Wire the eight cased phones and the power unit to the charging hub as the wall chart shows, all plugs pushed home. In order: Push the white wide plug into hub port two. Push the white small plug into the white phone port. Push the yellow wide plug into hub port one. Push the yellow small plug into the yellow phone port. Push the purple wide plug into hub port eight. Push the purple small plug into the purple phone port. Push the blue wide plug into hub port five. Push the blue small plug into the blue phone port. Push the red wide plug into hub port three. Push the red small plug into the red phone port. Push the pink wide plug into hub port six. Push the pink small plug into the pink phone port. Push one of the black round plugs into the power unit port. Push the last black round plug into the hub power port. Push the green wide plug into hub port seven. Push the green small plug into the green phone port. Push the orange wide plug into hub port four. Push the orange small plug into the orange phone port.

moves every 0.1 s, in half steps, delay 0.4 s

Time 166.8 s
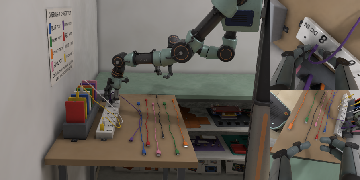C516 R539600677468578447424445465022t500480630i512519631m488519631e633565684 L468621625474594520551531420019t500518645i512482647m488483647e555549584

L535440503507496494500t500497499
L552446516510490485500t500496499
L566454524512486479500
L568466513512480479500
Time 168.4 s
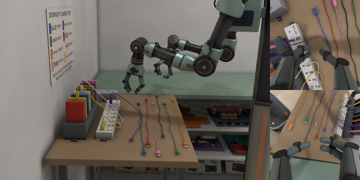C516 R539601677468578447424445465022t500480630i512519631m488519631e633565684 L498603611487598518592518465020t500519646i512481647m488482647e580563575

L530502456497468492500
L522500466498476495500
L516500476497484497500
L509500488
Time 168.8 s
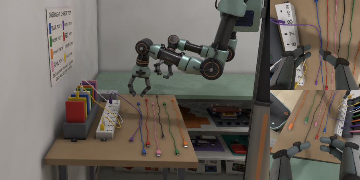C516 R539600677468578447424445465022t500480630i512519631m488519631e633565684 L505604599489599512599512490020t500519646i512481647m488482647e585565567

hold
hold
hold
B499504504
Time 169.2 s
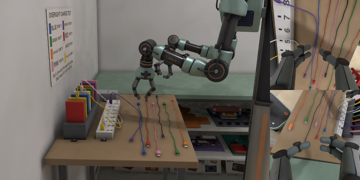C516 R539600677468578447424445465022t500480630i512519631m488519631e633565684 L510605591491599508599508509020t500519646i512481647m488482647e588565561

B495514517
L501498496 B489527535
L501500487503500499500 B483539550
B479547560
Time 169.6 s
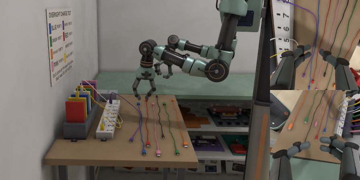C516 R539601677468578447424445465022t500480630i512519631m488519631e633565684 L510605591492599507599508510020t500519646i512481647m488482647e588565561

B478549563
B480546559
L505494510 B484539550
B488527537
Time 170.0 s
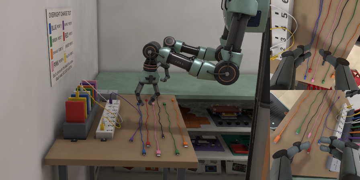C516 R533601652475578443428445457022t500480630i512519631m488519631e627565671 L514605563491599506597507521020t500519646i512481647m488482647e594565545

B494513519
L498498510
hold
hold
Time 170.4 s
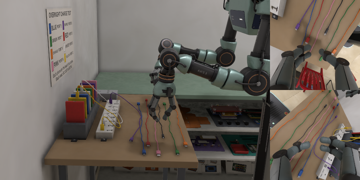C516 R531600611484579440437446445022t500480630i512519631m488519631e619565648 L527605521490599506593507537020t500519646i512481647m488482647e609565517

hold
hold
hold
hold
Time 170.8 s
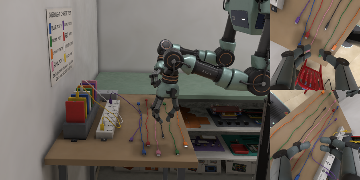C516 R530601610486578440437446444022t500480630i512519631m488519631e618565644 L529605519490599505592507539020t500519646i512481647m488482647e612565513

hold
hold
hold
Rt500496504i500503503m500503504
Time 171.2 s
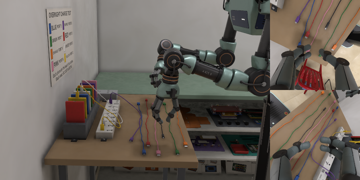C516 R530600609485578440438445444022t500480630i512519631m488519631e618565644 L529605518490599505592507539020t500519646i512481647m488482647e612565513

Rt500484512i500517512m500517512
Rt500464518i500537517m500537517
Rt500452511i500547511m500547511
Rt500462503i500533504m500533504
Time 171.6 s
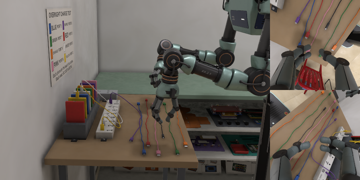C516 R530601609486578440437445444022t500480630i512519631m488519631e618565644 L529605518490599505592507539020t500519646i512481647m488482647e612565513

Rt500478498i500518499m500518499
Rt500492498i500509498m500509498
Ri500505499m500505499
hold
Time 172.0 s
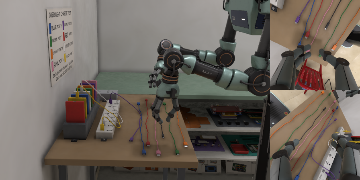C516 R530600609486578440438445444105t500438648i512561649m488561649e618565644 L529605518490599505592507539020t500519646i512481647m488482647e612565513

Lt500505501i500496501m500495501
Lt500520505i500481504m500480505
Lt500540504i500466503m500463504
Lt500547499i500454499m500457500
Li500465496m500462495
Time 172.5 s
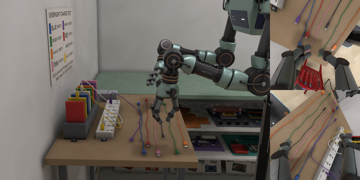C516 R530600609486578440438445444126t500425645i512574647m488574647e618565644 L529605518490599505592507539020t500519646i512481647m488482647e612565513

Lt500521494i500476495
Li500489497
Lt500505498
Rt500502500i500498500m500498500 Lt500499500i500501500m500501500
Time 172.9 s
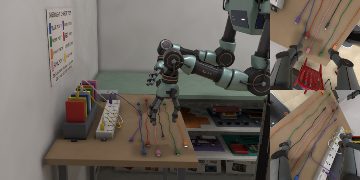C516 R530600609486578440438445444126t500425645i512574647m488574647e618565644 L529605518490599505592507539089t500555651i512450651m488449652e612565513

R498496499t500511500i500490500m500490500 L497500501t500489500i500511500m500510500
R494494500t500513500i500488500m500488500 L492502503500502500500t500487500i500512500m500512500
R486492499498498499500t500511500i500489500m500489500 L484506507499506497500t500489499i500510499m500510499
R477490498496498499500t500508500i500490500m500490500 L477510510499508497500t500492499i500510499m500510499
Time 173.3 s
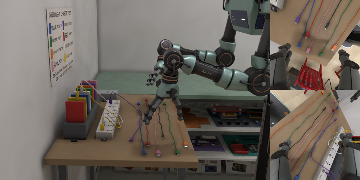C516 R530600609486578440438445444126t500425645i512574647m488574647e618565644 L529605518490599505592507539126t500575645i512426647m488427647e612565513

R473488498496498500500t500506500i500490500m500489500 L472510511499508497500t500494500i500511500m500511500
R474488501496498500500t500505500i500490500m500489500 L472510511496508499500t500494500i500512500m500512500
R477490499t500505500i500490500m500489500 L473510509496508499500t500494500i500512498m500512498
R477488499498498499500t500507500i500489500m500489500 L474510511499508497500t500493500i500512494m500512494
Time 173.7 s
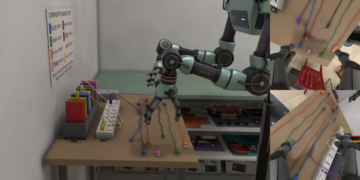C516 R529600609486578439438445444107t500437646i512562647m488562647e616565644 L527606519491599505593506537107t500563645i512439647m488439647e610565514

R475486497496498499500t500508500i500489500m500489500 L474510511499508497500t500492500i500513488m500513488
R475488499496498499500t500509500i500489500m500489500 L473512509498508499500t500491499i500513486m500513486
R475488499496498500500t500508500i500488500m500488500 L473512509498508499500t500491496i500511490m500511490
R475488499t500508500i500488500m500488500 L474510511499508497500t500491492i500510495m500510495
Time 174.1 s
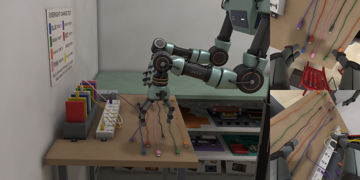C516 R522598609487576437438444445088t500444646i512550647m488549647e609564644 L520609521493600503595505531086t500555645i512453646m488452646e603564517

R477488499498498499500t500508500i500488500m500487500 L474510511499508497500t500490489i500509499m500510499
R477488498496498499500t500511500i500487500m500487500 L473510509498508499500t500488488i500510500m500511500
R475488497496498500500t500512499i500488499m500494499 L473510509496508499500t500490492i500505500m500505500
R475488499497498501500t500512499i500494499m500494499 L475510510499508497500t500493496i500505500m500504500
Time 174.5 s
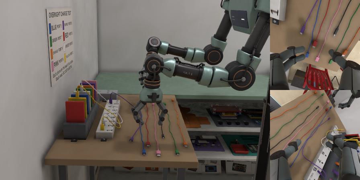C516 R516595608489575434439443445065t500454646i512537647m488536647e602562644 L514611524496600503597504525058t500545644i512470632m488469632e596562520

R475486499498498499500t500512500i500496500 L477512508499506497500t500495499
R477488498496498499500t500511500i500498500m500497500 L482514508498504499500t500495500
R477488498496498500500t500502499i500496499m500497499 L484516507498504499500t500492500
R477488499497498501500t500499500i500499500m500500501 L484518507500504500500
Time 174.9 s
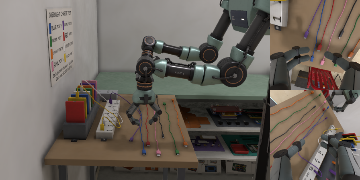C516 R511593608490573432439442446039t500466646i512522647m488522647e596560644 L508614526498600501598502519033t500531631i512480631m488480631e589559522

R475486499498498499500t500502500i500498500m500499500 L485518505500504500500t500497500
R475488497496498499500t500510498i500495498m500495498 L485518505t500498499i500503499m500503499
R480490496t500515495i500490496m500490496 L490516505500502500500t500501500i500500499m500501500
R486492499497498501500t500501501i500502501m500501501 L492510503500502500500t500498500i500499500
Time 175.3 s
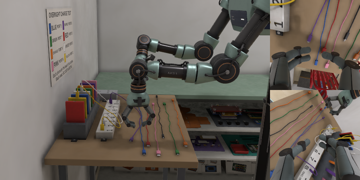C516 R505591608492571430440441446023t500478645i512518647m488518646e590557644 L503618528500600500599500515025t500524630i512482631m488482631e583556523

R492494499i500505502 L497504501t500499500m500499500
R500496500500500500500
hold
Rm500501500 L503498499
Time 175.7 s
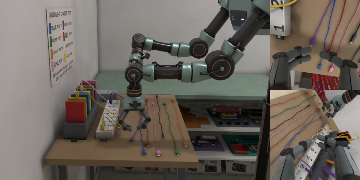C516 R499589607493570429440440447011t500485643i512513645m488514645e583554644 L500622529500600500599500513019t500520629i512484630m488483630e579553524

Ri500501500
hold
hold
hold
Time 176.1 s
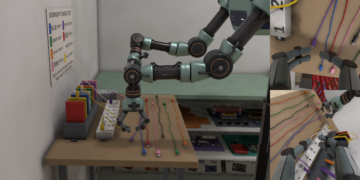C516 R498588607494569428441439447019t500482646i512517646m488518647e582553644 L499623529500600500599500513019t500519629i512482631m488483631e578552524

L500510500
L499522502
L497534503
L494540504
L497534503
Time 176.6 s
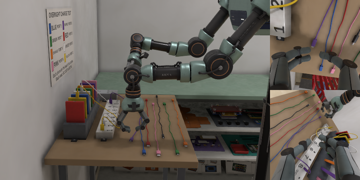C516 R498588607494569428441439447019t500481646i512518647m488518647e582553644 L499623529500600500599500513019t500519629i512482631m488483631e578552524

L502526501
L503518499
L504510500
L503504499
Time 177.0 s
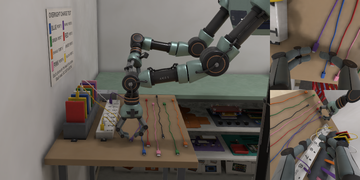C516 R498588607493569428441439447020t500481646i512518647m488518647e582553644 L498631530501600500599499513019t500519629i512482631m488483631e574550524

L503500499500498500500
hold
hold
hold
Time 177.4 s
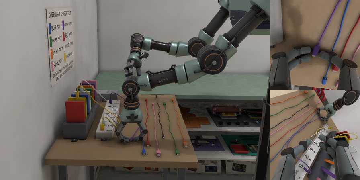C516 R498588607493569428441439447020t500481646i512518647m488518647e582553644 L498635530500600500599500513019t500519629i512482630m488483630e572548524

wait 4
L504500500i500500501m500499501
Lt500495500i500505500m500504500
hold
Li500505500m500505500
Lt500497500i500505500m500505500
Lt500497500
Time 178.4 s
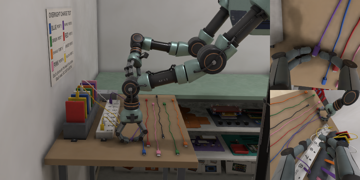C516 R498588607493569428441439447020t500481646i512518647m488518647e582553644 L497635530500600500599500513019t500519629i512483630m488483630e572548524

Lt500502500i500502500m500499500
Lt500499498i500501499m500501499
Lt500495497i500504498m500504498
Lt500492495i500506497m500506497
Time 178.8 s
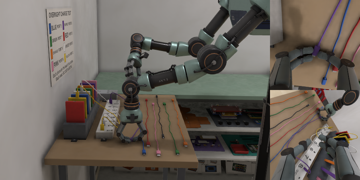C516 R498588607493569428441439447020t500481646i512518647m488518647e582553644 L497635530500600500599500514009t500514629i512488630m488488630e572548524

Lt500493496
Lt500492496i500507497m500505498
Lt500492496m500503500
Li500508497
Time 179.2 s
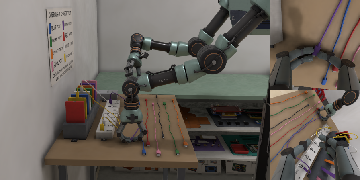C516 R498588607494569428441439447020t500481646i512518647m488518647e582553644 L497635530500600500599500514008t500514629i512489630m488489629e572548524

Lt500491495i500509496
hold
R499498497 L502498501
R497498492 L502494501
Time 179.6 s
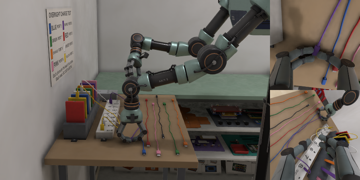C516 R498588607493569428441439447020t500481646i512518647m488518647e582553644 L498635530500600500599500513006t500513629i512489630m488492628e572548524

R492500486 L503484503
R489500483 L502470507i500511494m500503500
R488498480 L502456518
R488500480 L503442531
R486500480 L500436545504498500500
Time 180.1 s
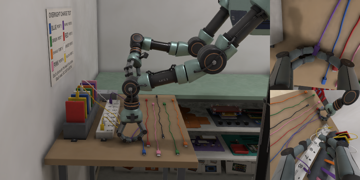C516 R498588607494569428441439447020t500481646i512518647m488518647e581552644 L498635530500600500599500514005t500513629i512488631m488492629e572548524

R488500480 L499444551514496497500
R486502480 L497454557524494494500
R485500479 L496462559528490494500
R486500480 L497468557533488493500
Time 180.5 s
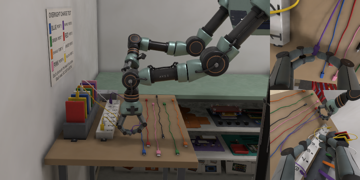C516 R495589603494569428441440447020t500481646i512518647m488518647e578551641 L497626534500600500599500514005t500512629i512488631m488493630e575550526

R488500480 L498468559535488492500
R488500480 L499468558535488492500
R487500478 L498466559534488494500
R488500480 L498468559533490493500
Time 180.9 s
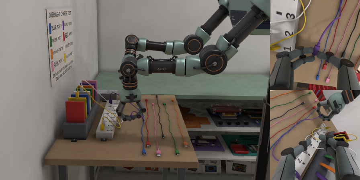C516 R491590599494569428441439447020t500481646i512518647m488518647e575548638 L497616546503599515598494518005t500512629i512488631m488493630e574549529

R488500480 L498468561535490492500
R486500480 L498468561535488492500
R486500480 L499468558534488494500
R489498483 L501472552530490495500i500512493m500501500
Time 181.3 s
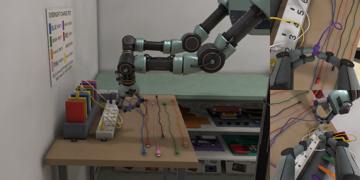C516 R488590594494569428441439447020t500481646i512518647m488518647e571545635 L496609560506592540596483524005t500512629i512488631m488493630e572547528

R494500487 L501480541523492496500
R497498490 L502484527516494498500
L503492510
hold
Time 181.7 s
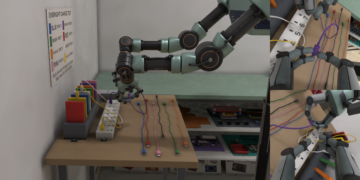C516 R484591590494569428441439447020t500481646i512518647m488518647e567541633 L495602574507578562592471526005t500512629i512488631m488493630e570546529

hold
hold
hold
hold
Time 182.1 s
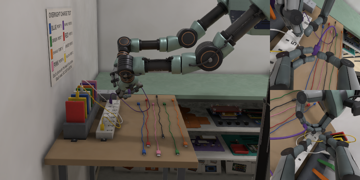C516 R482591588494569428441439447020t500481646i512518647m488518647e566540632 L495599581505570571590466526005t500512629i512488631m488493630e570546529

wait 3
L504498500
hold
Lt500492496i500513492
hold
hold
R511498500502502501500
R520500497502504501500
R530502495504506501500 L504496500
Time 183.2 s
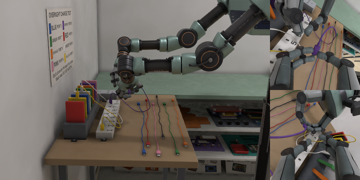C516 R483591588494569428441439447020t500481646i512518647m488518647e566540632 L495600580505570571590466526005t500512629i512488631m488493630e570546529

R536500495506508502500
R539500494504508501500
R533502493504506501500 Li500513491m500500501
R522504493
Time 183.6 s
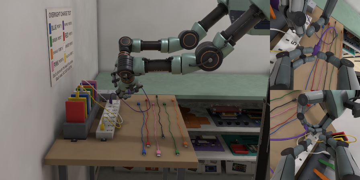C516 R484591588492570429440440447020t500481646i512518647m488518647e569543631 L495600580505570571590466526005t500512629i512488631m488493630e570546529

R511504494t500505500i500496500m500495500
R504504495i500495500
R504506495t500506500m500495500
R503504497500502500500t500506500i500495500m500494500
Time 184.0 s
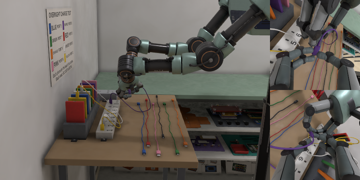C516 R491592586487572432438441448020t500481646i512518647m488518647e579551628 L495599580505570571590466526005t500512629i512488631m488493630e571546529

R505500498t500505500i500495500m500495500
R505498498t500506500i500495500m500494500
R503500497t500501500i500495500m500494500
Ri500500499m500494500
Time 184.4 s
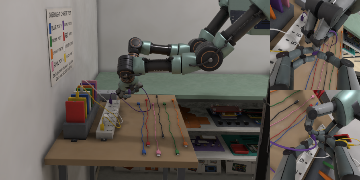C516 R492593585487572432438441448011t500486646i512514647m488514647e580551627 L495600580505570571590466526005t500513629i512488631m488493630e570546529

Ri500500499m500494499
Rt500503499i500497499m500499499
Rt500514494i500488496m500492496
R503500497t500525486i500479491m500484491
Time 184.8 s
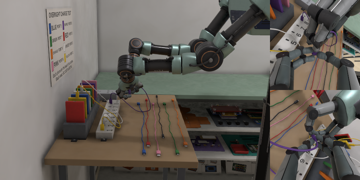C516 R493594585487573432437441449002t500490646i512511647m488507647e580552627 L495600580505570571590466526005t500512629i512488631m488493631e571546529

Rt500531479i500474486m500479487
Rt500529480
R503500497t500528481
Rm500484490
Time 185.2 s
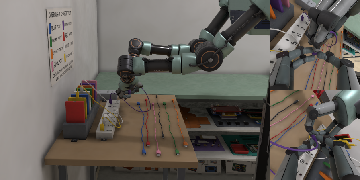C516 R493594585487573432437441449000t500491646i512510647m488502646e580552627 L495600580505570571590466526005t500512629i512488631m488493631e570546529

Ri500473486
R503500497
hold
hold
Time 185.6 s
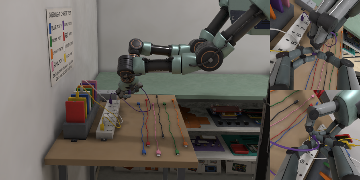C516 R493594584487573432437441449000t500495644i512510647m488497643e581552627 L495599580505570571590466526005t500512629i512488631m488493631e570546529

Lt500494497i500510494
Lt500498499i500504498
Lt500501500i500499500m500499500
Lt500503500i500498500m500498500
Lt500504500i500496500m500496500
Lt500505500i500496500m500495500
Lt500506500i500492500m500488499
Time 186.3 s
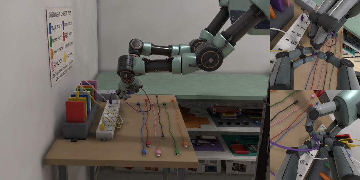C516 R493595584487573432437441449000t500495644i512510647m488497643e581552627 L495600580505570571590466526005t500512629i512488631m488493631e571546529

Lt500504500i500495500m500488499
Li500498500m500490499
Li500501500m500498500
Lm500502500
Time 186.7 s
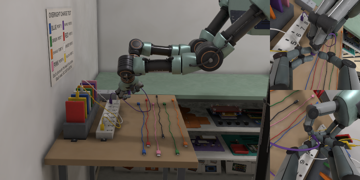C516 R493595584487572432437441449000t500495644i512511647m488497643e581552627 L495600580506570571590466526014t500517629i512484631m488488631e571546529

hold
hold
hold
L503498497
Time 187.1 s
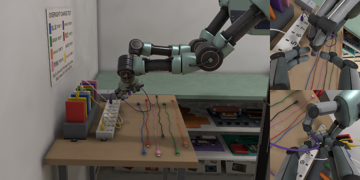C516 R493595584487572432437441449000t500495644i512511647m488497643e581552627 L495599580505570571590466526024t500520629i512480631m488478630e570546529

L504500491
L505504482
L506508472
L507510466
L507508471
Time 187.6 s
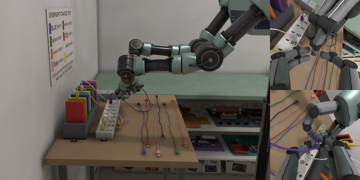C516 R493595584487572432437441449000t500495644i512511647m488497643e581552627 L495600580505570571590466526022t500520629i512481631m488481630e571546529

L506506479
L504502489
R502498501
hold
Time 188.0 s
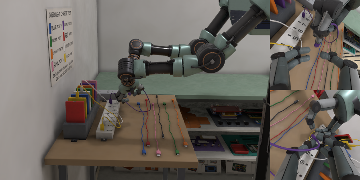C516 R493595584487572432437441449000t500495644i512511647m488497643e581552627 L496602574505570571590466526022t500520629i512481631m488481630e571547526

hold
hold
hold
hold
B501500505
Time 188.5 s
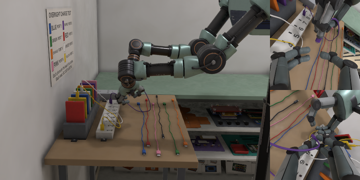C516 R493595584487573432437441449000t500495644i512511647m488497643e581552627 L496603572505570571590466526022t500520629i512481631m488481630e571547524

B505499518
B511499535
B516498550
B519498560
B518498559
B516498553
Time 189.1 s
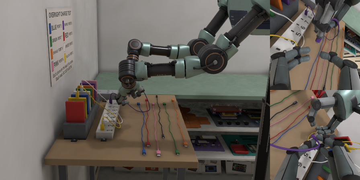C516 R492594579489572432439441447000t500495644i512511647m488497643e579552625 L495602567503570571589466530022t500520629i512481631m488481630e572547523

B512499541
B507499524
hold
hold
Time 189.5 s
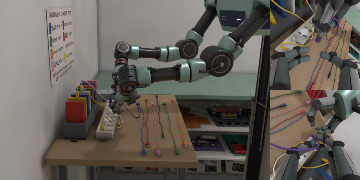C516 R484595554501573431449441437000t500495644i512511647m488497643e564552615 L490603542491570571583466544022t500520629i512481631m488481630e574547513

hold
hold
hold
hold
